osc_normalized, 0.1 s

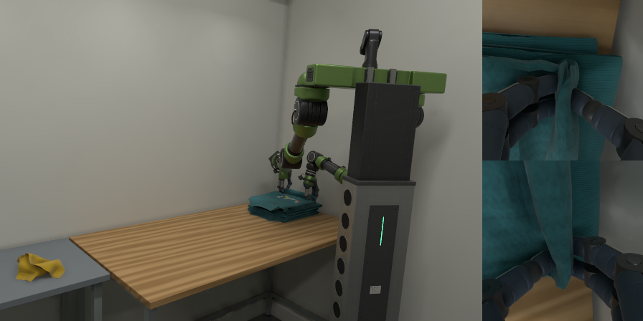R 600 -46 894, 23 -30 -93, 44 -82 37, 3, tips 0 -12 144, 12 8 146, -12 8 147. L 772 59 892, 15 -12 -98, 48 -86 18, 4, tips 0 11 143, 12 -10 146, -12 -10 145. Base. Camera -1482 868 1449, 96 -22 -16, -22 -97 5

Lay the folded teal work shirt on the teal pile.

[0.007, -0.009, 0.001, -0.010, -0.003, -0.001, 1.00, 0.000, 0.000, 0.000, 0.000, 0.000, 0.000, 0.000, 0.000, 0.000, 0.006, -0.011, 0.000, -0.008, -0.008, 0.000, 0.99, 0.000, 0.000, 0.000, 0.000, 0.000, 0.000, 0.000, 0.000, 0.000, 0.000, 0.000, 0.000]
